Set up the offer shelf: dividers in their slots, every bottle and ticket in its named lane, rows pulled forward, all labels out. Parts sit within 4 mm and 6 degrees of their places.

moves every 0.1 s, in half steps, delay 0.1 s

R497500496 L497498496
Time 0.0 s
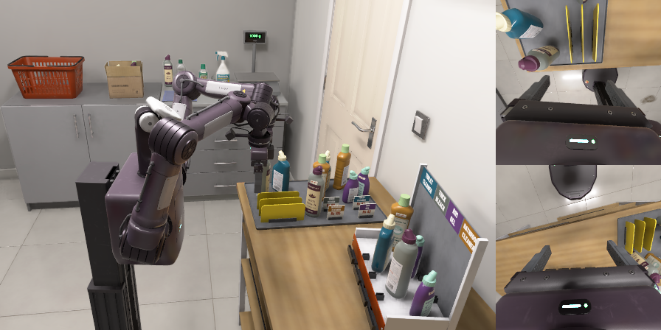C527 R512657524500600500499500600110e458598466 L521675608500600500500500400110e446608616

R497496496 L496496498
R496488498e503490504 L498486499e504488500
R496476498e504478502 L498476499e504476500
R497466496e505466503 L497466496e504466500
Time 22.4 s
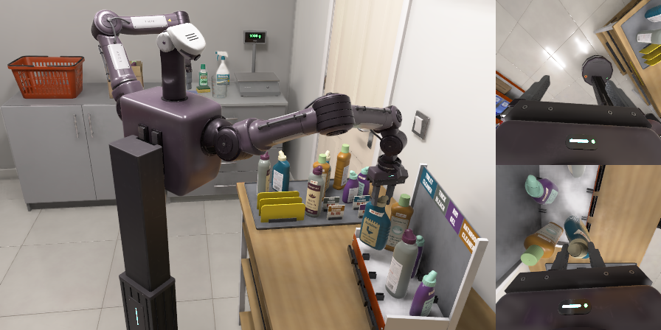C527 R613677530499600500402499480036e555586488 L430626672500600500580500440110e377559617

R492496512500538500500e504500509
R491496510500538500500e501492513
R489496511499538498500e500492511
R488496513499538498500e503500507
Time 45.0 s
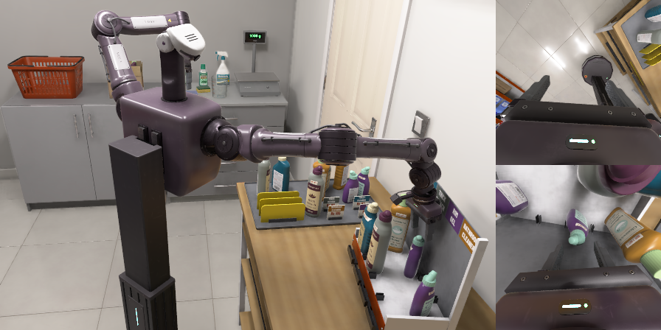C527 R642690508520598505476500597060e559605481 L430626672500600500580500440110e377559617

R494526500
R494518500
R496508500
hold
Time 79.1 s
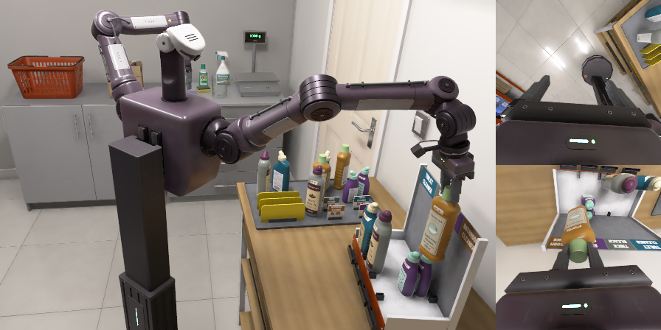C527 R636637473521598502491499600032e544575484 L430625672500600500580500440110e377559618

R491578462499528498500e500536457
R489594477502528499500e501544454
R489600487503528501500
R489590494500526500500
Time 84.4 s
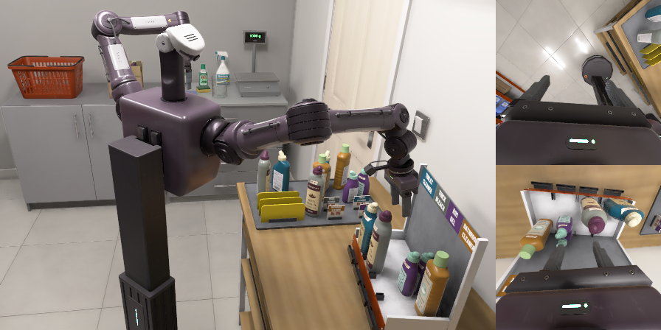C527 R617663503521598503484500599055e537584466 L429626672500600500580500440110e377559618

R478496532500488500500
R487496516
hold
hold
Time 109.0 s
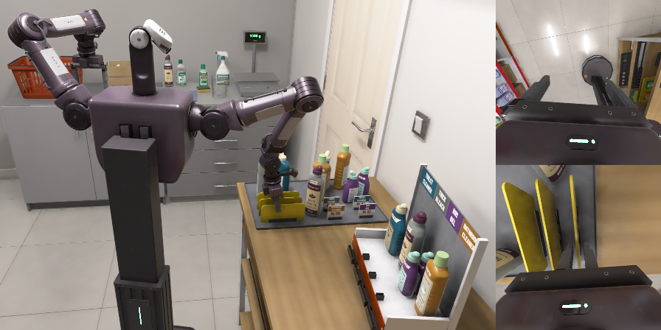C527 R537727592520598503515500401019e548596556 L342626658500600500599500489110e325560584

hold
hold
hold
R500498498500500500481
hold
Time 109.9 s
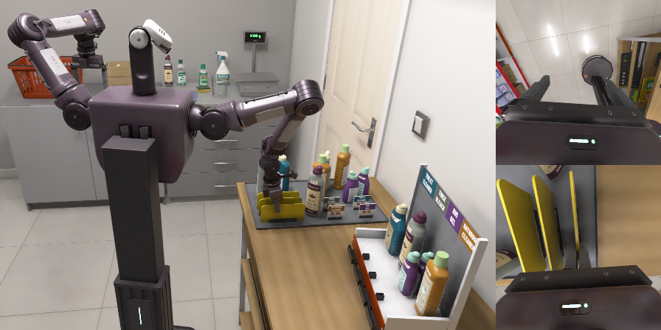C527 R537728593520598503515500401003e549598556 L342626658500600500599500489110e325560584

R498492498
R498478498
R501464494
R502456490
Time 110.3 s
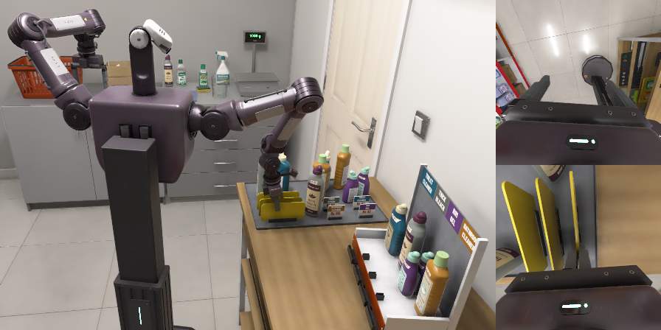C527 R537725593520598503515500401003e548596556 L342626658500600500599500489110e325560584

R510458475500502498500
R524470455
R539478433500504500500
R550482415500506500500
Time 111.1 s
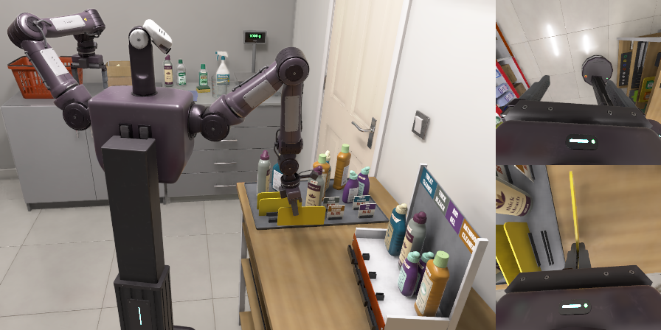C527 R553714565521598502509500400003e534572551 L342626657500600500599500489110e325560584

R554480405500506500500
R556480406498506498500
R556478406498506498500
R556478404500508500500
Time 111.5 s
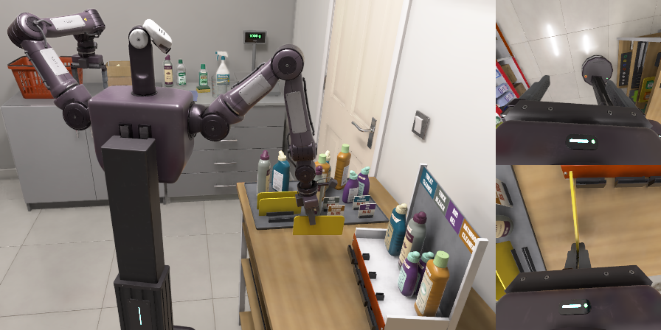C527 R566710545521598501504500400003e531569550 L342626658500600500599500489110e325559584

R556480404500508500500
R556482406500508500500
R559486408500508500500
R563488409500506498500
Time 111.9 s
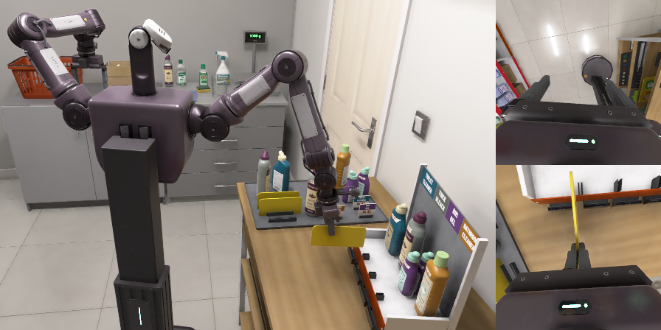C527 R579706524521598500498500400003e532571546 L342626658500600500599500489110e325559584

R569492414498506498500
R576496421
R584500435500504500500
R591502452500500500500
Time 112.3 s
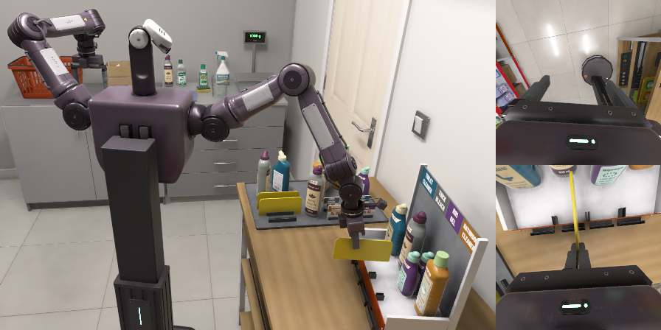C527 R595705506521598499495500400003e538579540 L342626658500600500599500489110e325559584

R595504467
R591504478498496498500
R573502488
R550500494500498498500
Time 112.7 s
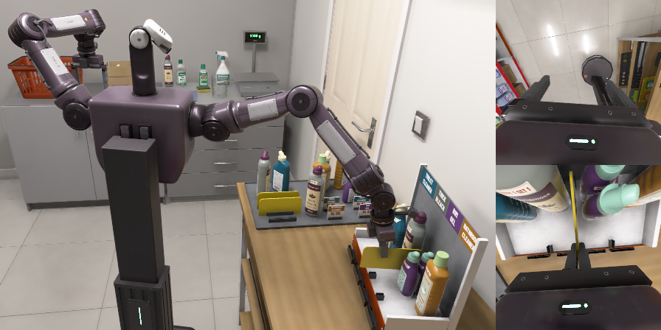C527 R615706500520598499496500400003e544593534 L342626658500600500599500489110e325559584

R527498496500498498500
hold
R498496498
hold
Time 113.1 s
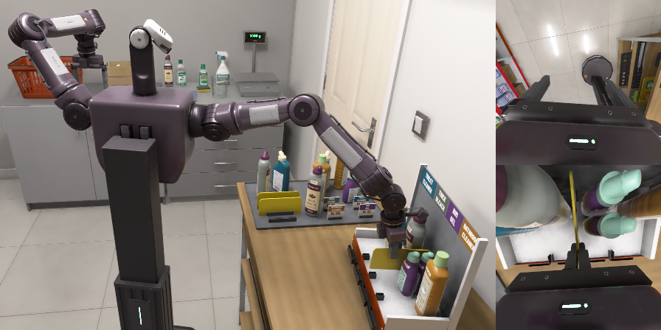C527 R621706500521598499497500400003e545599533 L342626658500600500599500489110e325560584

hold
R500500498
R503504496
R503508496
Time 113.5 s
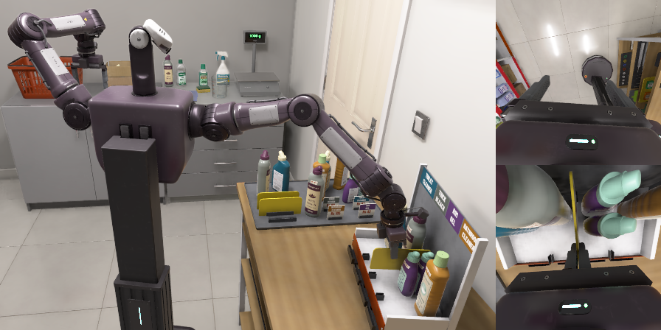C527 R621707500521598499497500400003e545599533 L342626658500600500599500489110e325559584

R502508498
R500508498
R500508500
R498508500500500500500
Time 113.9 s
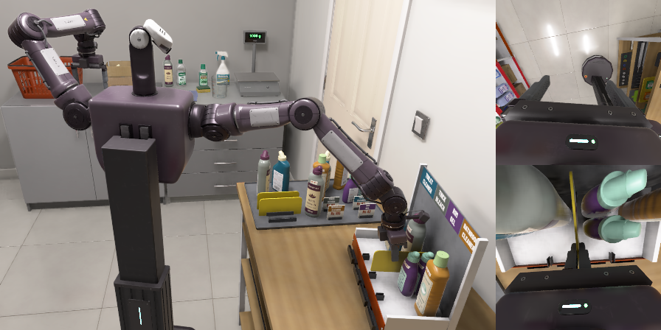C527 R622709500521598499497500400003e546602532 L342626658500600500599500489110e325559584

R498510498
R498510498
R498510498
R498508498
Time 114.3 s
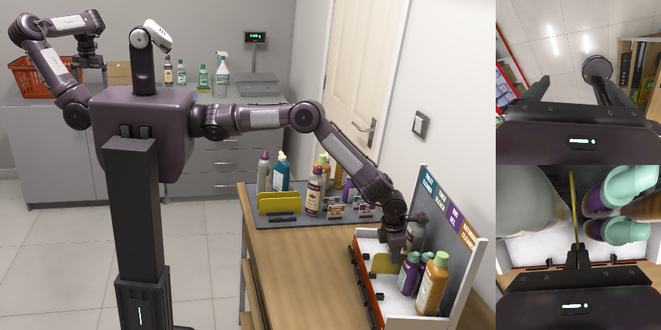C527 R622712500521598499497500400003e546604532 L342626658500600500599500489110e325559584

R498508500
R498508498
R498510498
R498510498
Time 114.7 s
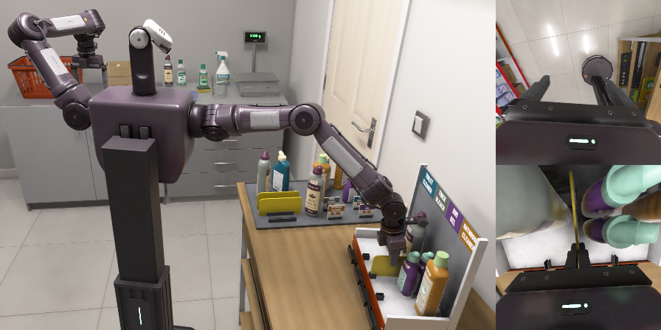C527 R622714500521598499497500400003e547606532 L342626658500600500599500489110e325559584

R498510498e497506491
R498508498
R498506498
hold
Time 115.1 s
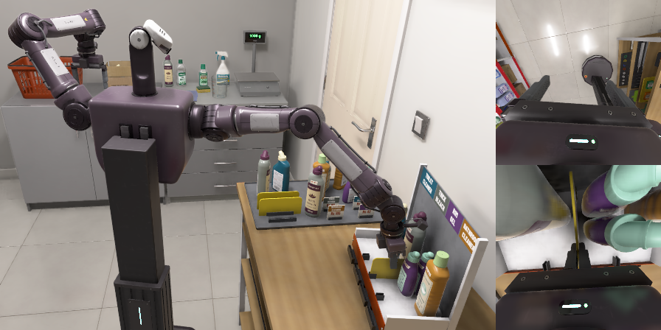C527 R622716500520598499497500400003e547607530 L342626658500600500599500489110e325560584

hold
hold
R498498498
hold
hold
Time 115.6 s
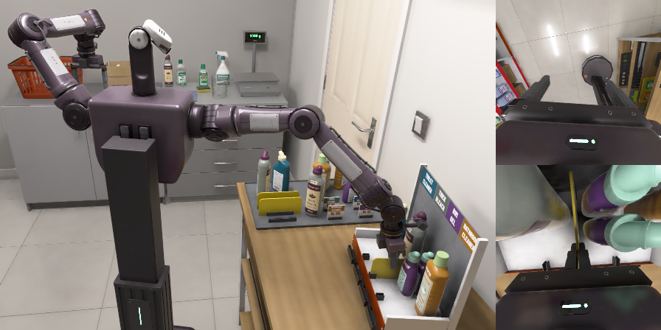C527 R622716500520598499497500400003e547608530 L342626658500600500599500489110e325560584

hold
R498500498500500500516
hold
hold
hold
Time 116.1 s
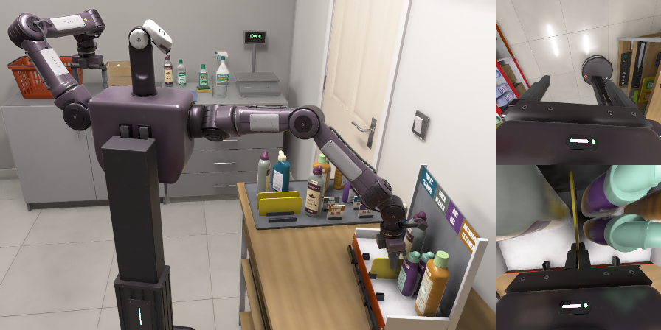C527 R622716500520598499497500400003e547608530 L342626658500600500599500489110e325560584

hold
hold
R496496499
R496486499
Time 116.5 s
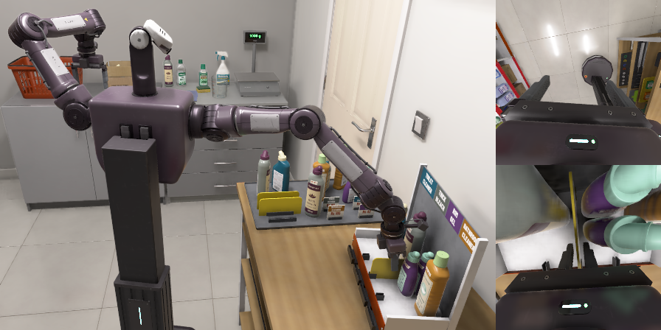C527 R622717499520598499497500400019e547608530 L342625658500600500599500489110e325560584

R496474499
R496458497
R496448499
R491450505
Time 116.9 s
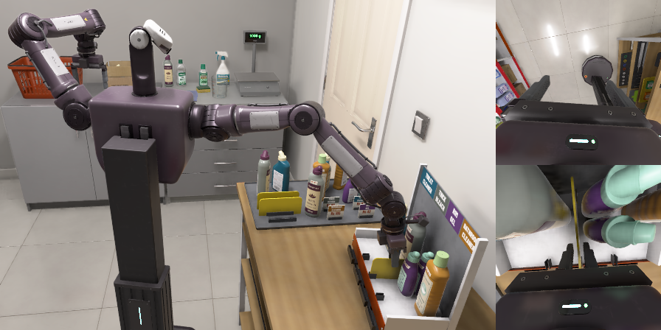C527 R622711500520598499497500400019e546604531 L342626658500600500599500489110e325560584

R484460514
R468478535500498500500
R452496557
R438506571502496500500
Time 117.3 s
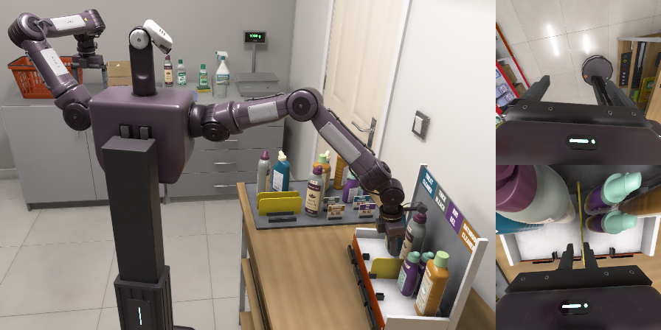C527 R619703504521598499498500400019e544593534 L342626657500600500599500489110e325560584

R430508580
R428506581500496500500
R428506581500496500500
R428508581502496500500
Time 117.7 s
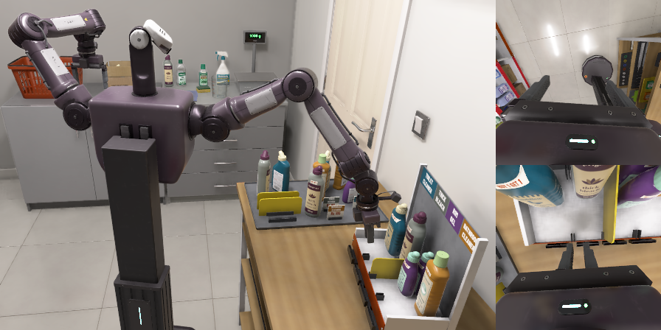C527 R605705521521598500501500400019e540581542 L342626658500600500599500489110e325560584

R428508583502496500500
R428508581500496500500
R428506581500496500500
R428506583500496500500
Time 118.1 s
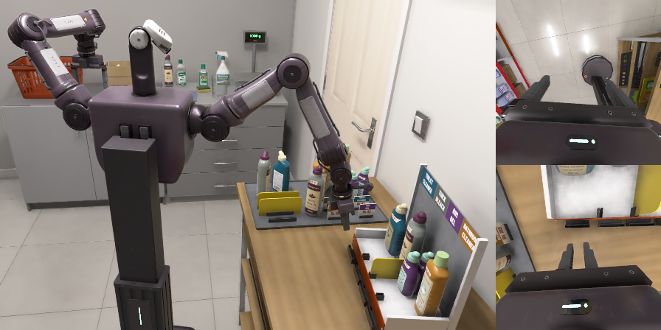C527 R589707540521598501504500400019e535574547 L342626658500600500599500489110e325560584

R428506583500496500500
R428508581502496502500
R428508581502496500500
R428506581500496500500
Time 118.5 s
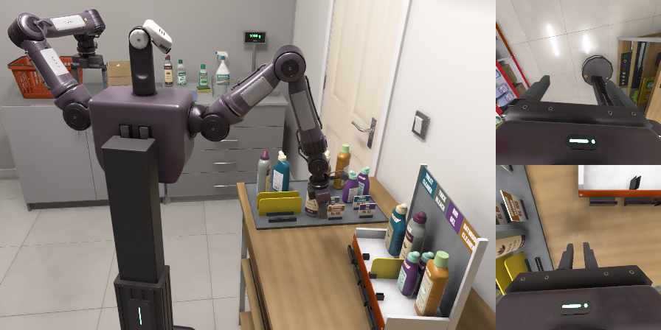C527 R573709559521598501507500400019e532570551 L342626658500600500599500489110e325560584

R428506581500496500500
R428508583502496500500
R428508583502496500500
R430506582500496500500
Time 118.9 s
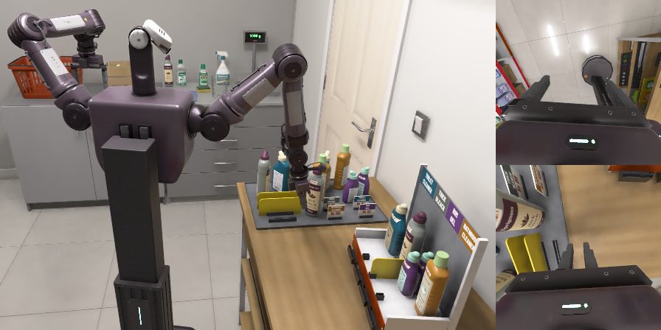C527 R558710577521598502510500401019e533571554 L342626658500600500599500489110e325560584

R430508582500496500500
R432508580e533544534
R435506573500496502500e530546537
R451504555
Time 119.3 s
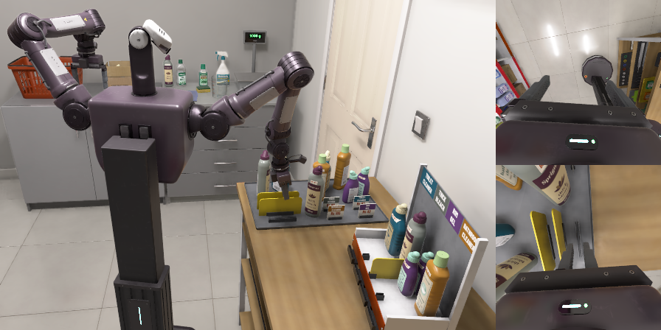C527 R543712596521598503513500401019e539578559 L342626658500600500599500489110e325560584

R468502535502498500500
R483500517
hold
hold
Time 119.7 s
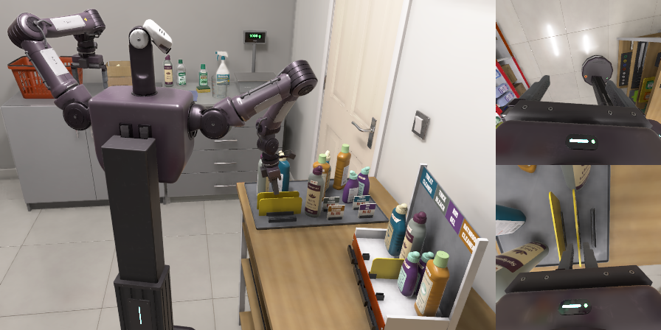C527 R535713605521598503514500401019e543585564 L342626658500600500599500489110e325560583

hold
R500508498
R502520500
R500536500
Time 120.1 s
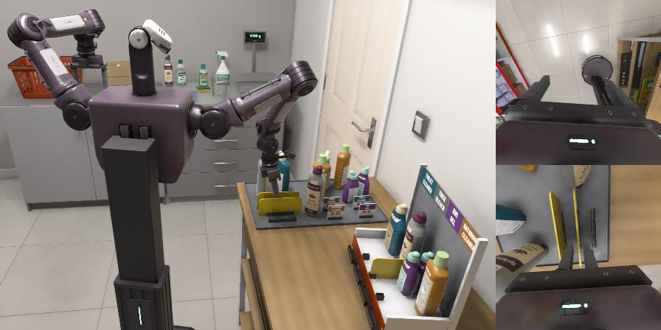C527 R535714605521598503515500401019e543585564 L342626658500600500599500489110e325560584

R498546498
R501546496
R501538496e515542507
R499528496e509532510
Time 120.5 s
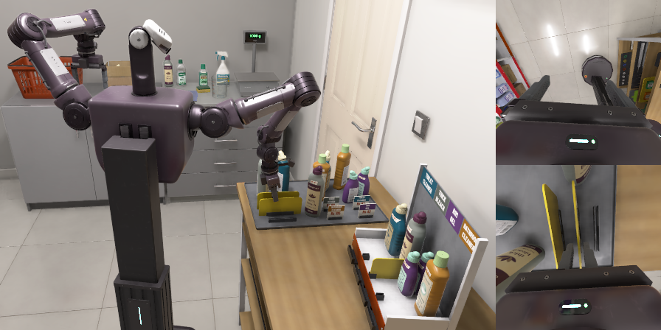C527 R535723605521598503514500401019e547595566 L342626658500600500599500489110e325560584

R498520498e508526503
R498510498
hold
hold
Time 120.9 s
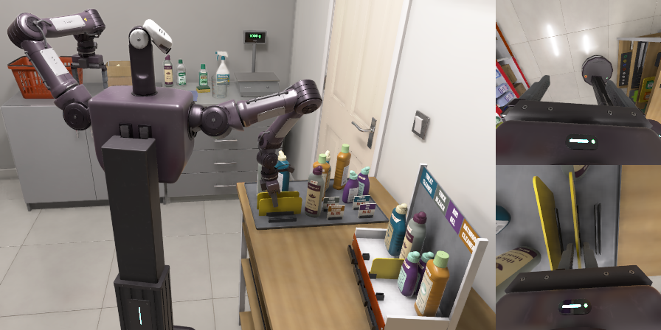C527 R535728605521598503514500401019e549600566 L342626658500600500599500489110e325560584

hold
hold
R498498498500500500481
hold
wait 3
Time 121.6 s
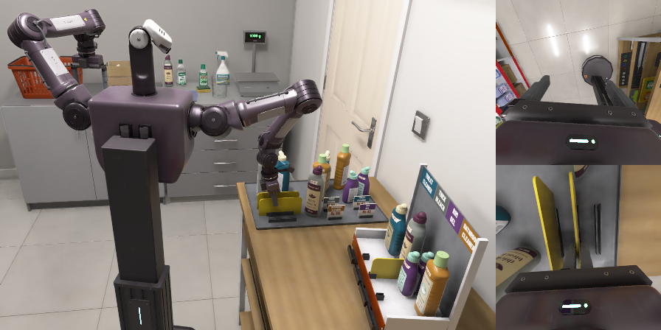C527 R535728605521598503514500401003e549600566 L342626658500600500599500489110e325560584

hold
R498490498
R498478498
R499466496
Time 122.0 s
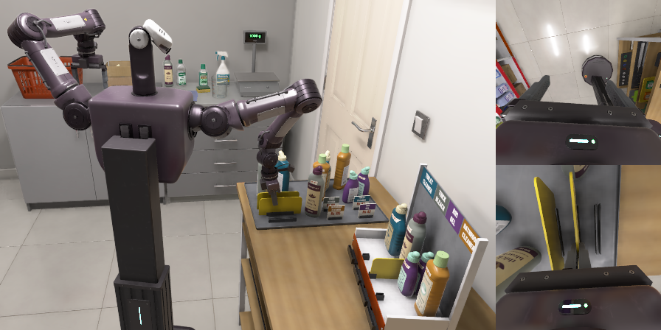C527 R535727605520598503515500401003e549599566 L342626658500600500599500489110e325560584

R497456493
R502458478500502500500
R508470453500504500500
R519480430500506500500
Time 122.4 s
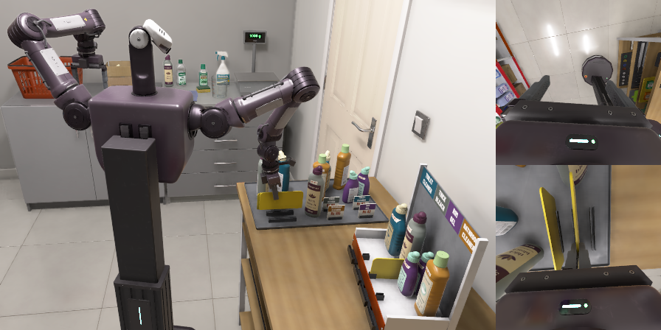C527 R536719602520598503513501401003e545590565 L342626658500600500599500489110e325560584

R538482415500506500500
R552482407500506500500e461440479
R556482406498508500500
R558482406498508500500
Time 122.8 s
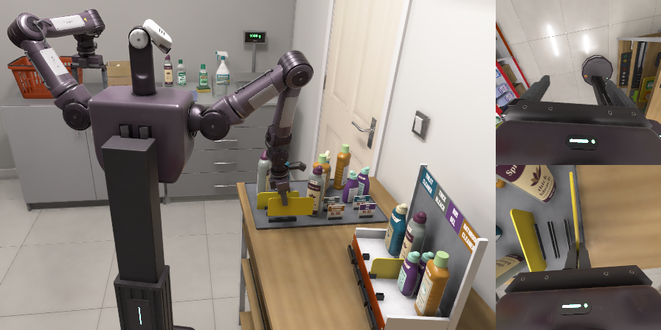C527 R545715583521598502509500400003e538576559 L342626657500600500599500489110e325560584

R559482408500508500500
R561482409500508500500
R561482409498506498500
R562482407498506498500
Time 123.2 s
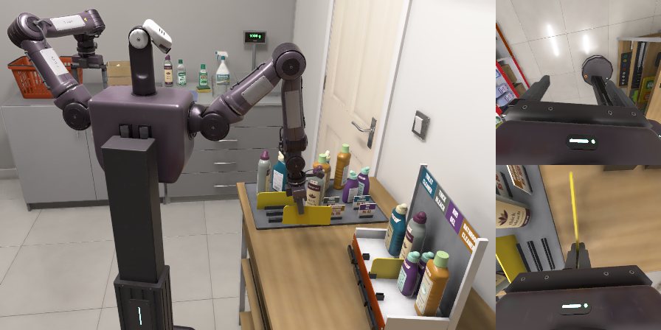C527 R558711564521598501503500400003e532569555 L342626658500600500599500489110e325560584

R561482409500508500500
R563484411500508500500
R567484414500506500500
R570484418500506498500
